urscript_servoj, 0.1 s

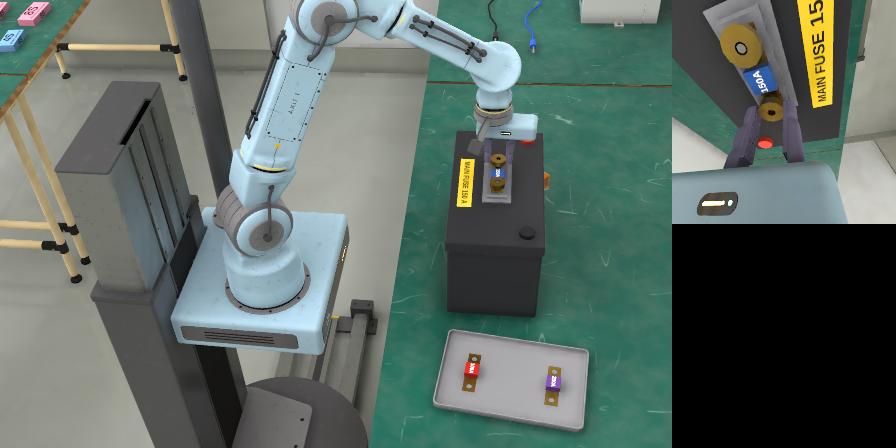R joints -35 20 -14 107 -11 63 -86, 475 186 231, 0 0 -100, -100 5 0, 26. Torso joints 504. Base. Camera 491 -1080 1222, -19 72 -67, 98 17 -9
servoj([-0.6193, 0.3478, -0.2517, 1.8696, -0.1903, 1.0958, -1.4933])
rq_move(162)
set_torso([0.504])
set_base([0.000, 0.000, 0.0000])

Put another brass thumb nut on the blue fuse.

servoj([-0.7317, 0.3739, -0.3864, 1.8495, -0.1357, 1.1165, -1.0808])
rq_move(255)
set_base([0.000, 0.000, 0.0001])
